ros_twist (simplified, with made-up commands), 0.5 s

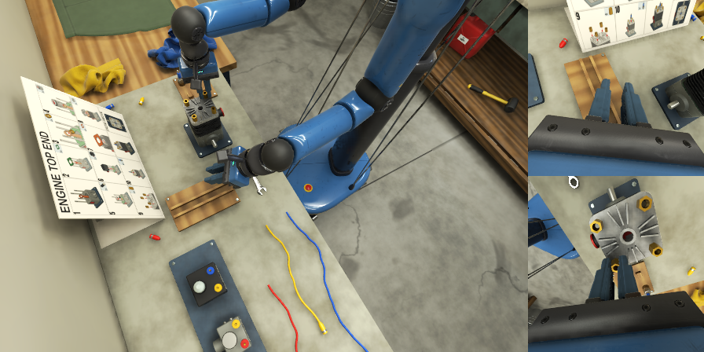R 523 106 174, 0 0 -100, 98 19 0, 12. L 511 354 128, 76 -10 -64, -14 -99 0, 20. Base. Camera 418 678 853, -6 -39 -92, -100 8 3

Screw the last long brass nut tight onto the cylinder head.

right_twist: {linear: {x: 0.000, y: 0.000, z: -0.001}, angular: {x: 0.01, y: 0.00, z: -1.76}}
right_gripper: {position: 0.007}
left_twist: {linear: {x: 0.000, y: 0.000, z: 0.000}, angular: {x: 0.00, y: 0.00, z: 0.00}}
left_gripper: {position: 0.020}
cmd_vel: {linear: {x: 0.000, y: 0.000}, angular: {z: 0.000}}
